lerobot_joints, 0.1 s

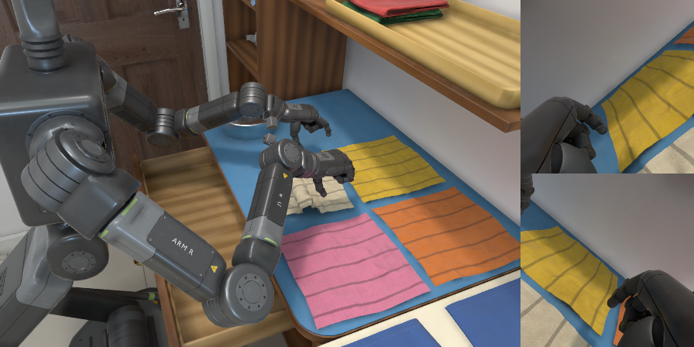R joints 45 27 -52 106 5 -68 51, 579 -87 830, 37 5 -93, 92 12 38, 49, tips 15 3 124, 15 90 125, 6 44 75, -10 40 66, -22 39 59. L joints 36 17 -31 100 5 -64 29, 611 110 830, 37 -5 -93, -92 13 -38, 48, tips 16 -4 124, 15 -90 125, 6 -43 74, -10 -40 66, -21 -39 59. Torso joints 237. Base. Camera 150 -773 1470, 25 75 -61, 94 -34 -3
{"right_j1.pos": 45.3, "right_j2.pos": 27.4, "right_j3.pos": -51.7, "right_j4.pos": 105.8, "right_j5.pos": 4.7, "right_j6.pos": -67.5, "right_j7.pos": 51.3, "right_grip.pos": 51, "right_thumb_x.pos": 15.1, "right_thumb_y.pos": 3.4, "right_thumb_z.pos": 124.5, "right_index_x.pos": 15.0, "right_index_y.pos": 90.2, "right_index_z.pos": 125.2, "right_middle_x.pos": 6.2, "right_middle_y.pos": 43.6, "right_middle_z.pos": 74.5, "right_ring_x.pos": -9.8, "right_ring_y.pos": 40.4, "right_ring_z.pos": 66.1, "right_little_x.pos": -21.6, "right_little_y.pos": 39.2, "right_little_z.pos": 59.4, "left_j1.pos": 36.4, "left_j2.pos": 16.6, "left_j3.pos": -31.0, "left_j4.pos": 99.8, "left_j5.pos": 4.7, "left_j6.pos": -63.9, "left_j7.pos": 28.7, "left_grip.pos": 50, "left_thumb_x.pos": 15.6, "left_thumb_y.pos": -3.6, "left_thumb_z.pos": 124.2, "left_index_x.pos": 14.9, "left_index_y.pos": -90.2, "left_index_z.pos": 125.2, "left_middle_x.pos": 6.3, "left_middle_y.pos": -43.4, "left_middle_z.pos": 74.3, "left_ring_x.pos": -9.9, "left_ring_y.pos": -40.2, "left_ring_z.pos": 65.9, "left_little_x.pos": -21.0, "left_little_y.pos": -39.1, "left_little_z.pos": 59.4, "t1.pos": 237.1, "forward.pos": 0.0, "left.pos": 0.0, "turn_left.pos": 0.0}

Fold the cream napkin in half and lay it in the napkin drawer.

{"right_j1.pos": 42.3, "right_j2.pos": 27.9, "right_j3.pos": -52.2, "right_j4.pos": 111.9, "right_j5.pos": 2.0, "right_j6.pos": -71.6, "right_j7.pos": 52.7, "right_grip.pos": 51, "right_thumb_x.pos": 15.2, "right_thumb_y.pos": 3.7, "right_thumb_z.pos": 124.3, "right_index_x.pos": 15.0, "right_index_y.pos": 90.4, "right_index_z.pos": 125.2, "right_middle_x.pos": 6.2, "right_middle_y.pos": 43.6, "right_middle_z.pos": 74.6, "right_ring_x.pos": -9.9, "right_ring_y.pos": 40.6, "right_ring_z.pos": 66.0, "right_little_x.pos": -21.4, "right_little_y.pos": 39.2, "right_little_z.pos": 59.5, "left_j1.pos": 32.8, "left_j2.pos": 18.5, "left_j3.pos": -30.4, "left_j4.pos": 105.9, "left_j5.pos": 4.4, "left_j6.pos": -66.2, "left_j7.pos": 29.3, "left_grip.pos": 50, "left_thumb_x.pos": 15.8, "left_thumb_y.pos": -3.7, "left_thumb_z.pos": 124.2, "left_index_x.pos": 15.5, "left_index_y.pos": -90.2, "left_index_z.pos": 125.2, "left_middle_x.pos": 6.6, "left_middle_y.pos": -43.4, "left_middle_z.pos": 74.9, "left_ring_x.pos": -10.0, "left_ring_y.pos": -40.5, "left_ring_z.pos": 66.7, "left_little_x.pos": -20.7, "left_little_y.pos": -39.5, "left_little_z.pos": 59.1, "t1.pos": 237.1, "forward.pos": -0.1, "left.pos": 0.0, "turn_left.pos": 0.0}
